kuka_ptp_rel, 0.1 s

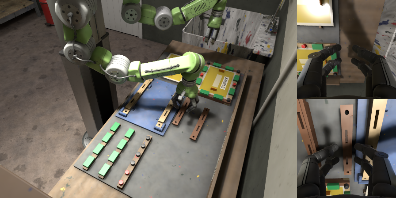R joints -19 -9 55 63 126 140 -33, 476 -57 56, 0 0 -100, -100 1 0, 36, tips 19 -26 146, 18 26 147, -18 26 146, -18 -26 147. L joints 30 -7 71 55 105 165 -15, 455 413 152, 0 0 -100, 0 100 0, 24, tips 18 20 146, 18 -20 147, -18 -20 147, -18 20 147. Torso joints 715. Base. Camera 628 -740 813, -31 62 -72, 89 45 0

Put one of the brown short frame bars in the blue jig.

R: PTP_REL {A1 0.12, A2 0.05, A3 -0.47, A4 0.19, A5 0.36, A6 -0.48, A7 0.24}
R: GRIP(35.8)
L: PTP_REL {A1 -0.01, A2 -0.08, A3 0.10, A4 0.00, A5 -0.03, A6 0.03, A7 -0.02}
L: GRIP(24.2)
